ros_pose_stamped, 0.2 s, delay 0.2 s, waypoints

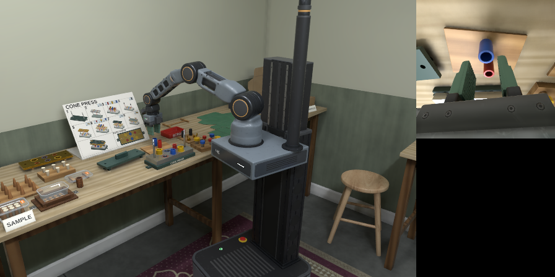R 267 -550 92, 0 0 -100, -94 -34 0, 36. Base. Camera 973 1133 733, -50 -79 -35, -85 53 -1
pose: {position: {x: 0.2673, y: -0.5497, z: 0.0925}, orientation: {x: -0.819, y: 0.573, z: 0.001, w: 0.001}}
gripper: {position: 0.0359}
base: {forward: 0.0000, left: 0.0000, turn_left: 0.000}

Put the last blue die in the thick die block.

pose: {position: {x: 0.2667, y: -0.5498, z: 0.0803}, orientation: {x: -0.820, y: 0.573, z: -0.001, w: 0.000}}
base: {forward: 0.0006, left: 0.0000, turn_left: 0.000}
